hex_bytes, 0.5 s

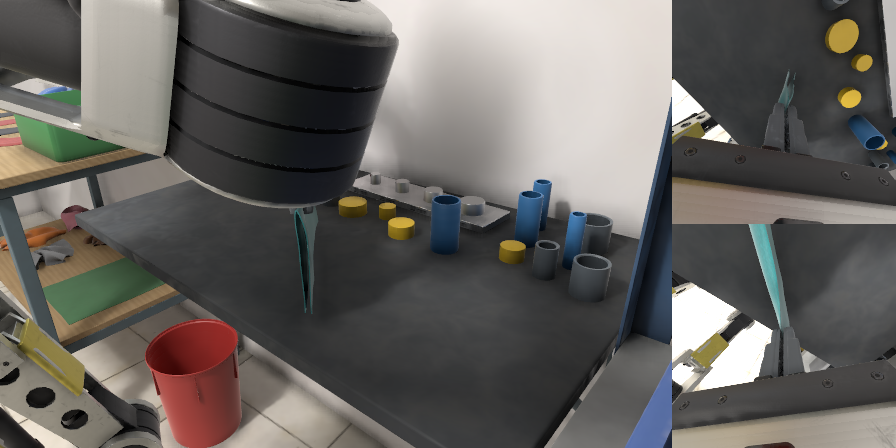R -46 196 502, 0 100 0, 100 0 6, 2. L -56 195 693, 0 100 0, 100 0 6, 2. Base. Camera 335, -2 41 91, 100 4 0

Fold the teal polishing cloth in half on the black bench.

808806801800800800FFF8097F87FF800800800FFF80080094F
